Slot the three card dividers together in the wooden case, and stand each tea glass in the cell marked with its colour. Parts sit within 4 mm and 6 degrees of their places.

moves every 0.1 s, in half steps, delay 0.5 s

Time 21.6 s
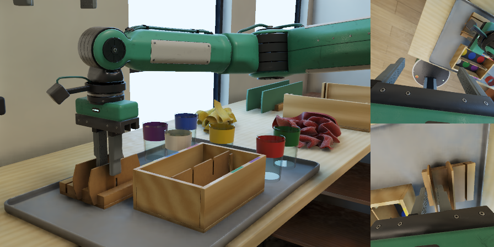C513 R465565430501600500418501557022e544513479 L461492381500600501537499593110e481452291

hold
hold
hold
R502486500
R502468500
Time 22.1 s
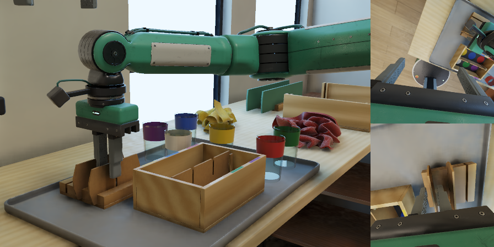C513 R465565430501600500418501557012e544514479 L461492381500600501537499593110e481452291

R506442501500504500500e494468501
R514422502500512500500
R533420509500532500500
R554434516500552500500
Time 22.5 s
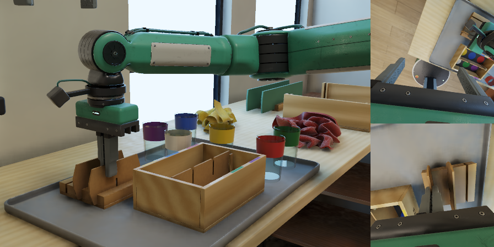C513 R465565430501600500418501557002e544514479 L461492381500600501537499593110e481452291

R564458519500564500500
R566480519500568500500
R566494517500568498500
R568498518500568498500e547502537
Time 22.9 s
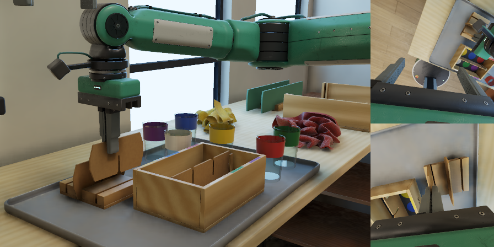C513 R466554431501600500420501561002e544508480 L461492381500600501537499593110e481452291

R568498518500568500500
R568498518500568500500
R566500517500568500500
R564500517500568500500
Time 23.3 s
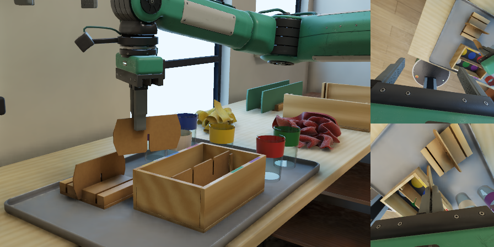C513 R478545434500600501454500589002e552506488 L461492381500600501537499593110e481452291

R562500517500564498500
R555502514500556498500
R539504509500540500500
R523506505500524500500
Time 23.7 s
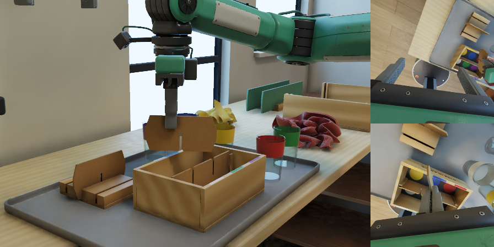C513 R494545439501600501509499600002e563507496 L461492381500600501537499593110e481452291

R512502502500512500500
R504500499
hold
hold
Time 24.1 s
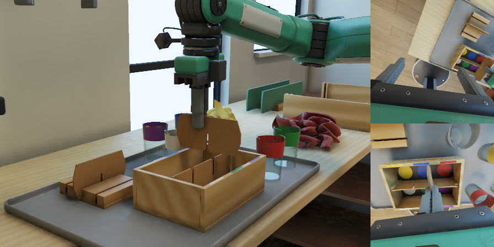C513 R506545442501600501551499586002e574508501 L461492381500600501537499593110e481452291

R502506498
R502516498
R502526498e506508503
R500534498e504510501
R500544498
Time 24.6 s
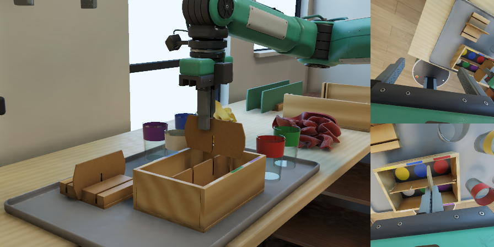C513 R508546443501600501557499582002e577509503 L461492381500600501537499593110e481452291

R502554498
R502556498
R502550500
R502536500
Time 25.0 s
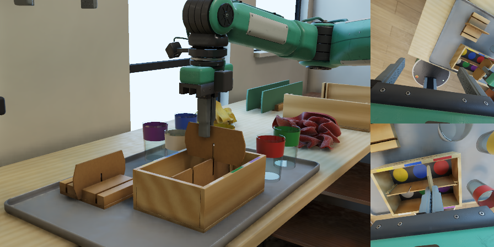C513 R509550443501600501557499582002e577510503 L461492381500600501537499593110e481452291

R502522498
hold
R502504498500500500500
hold
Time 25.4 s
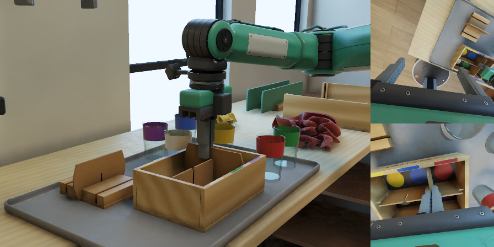C513 R509561443501600501557499582002e579514503 L461492381500600501537499593110e481452291

hold
R500498498
hold
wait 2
R502498498500500500520
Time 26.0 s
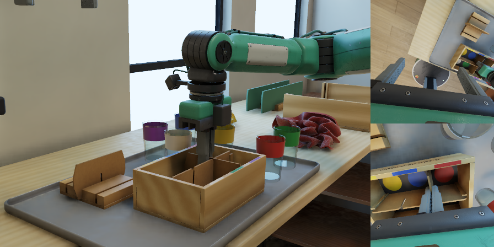C513 R509565443501600500557499582002e579516502 L461492381500600501537499593110e481452291

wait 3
R500494500
R500484500
R500468498500498500500
R496442497500494500500
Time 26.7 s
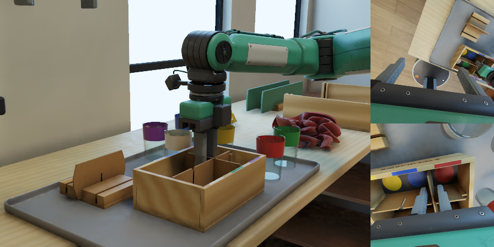C513 R509565443501600500557499582022e579517502 L461492381500600501537499593110e481452291

R480428495500482500500
R453440491500458500500
R433466487500440500500
R425486488500434500500
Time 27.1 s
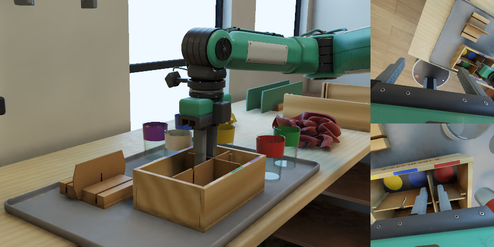C513 R508563443501600500557499582022e579516502 L461492381500600501537499593110e481452291

R423494487502434500500
R425498488502434500500e440490463
R425498488500432500500e443488462
R425498488500432502500e445490460
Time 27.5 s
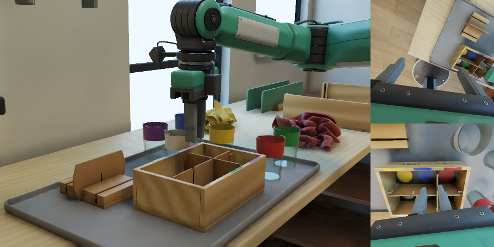C513 R501551442501600500538499593022e574511501 L461492381500600501537499593110e481452291

R425500488500432502500e447492458
R425498490500432502500e444488454
R427498490500436502500
R433502489502440502500
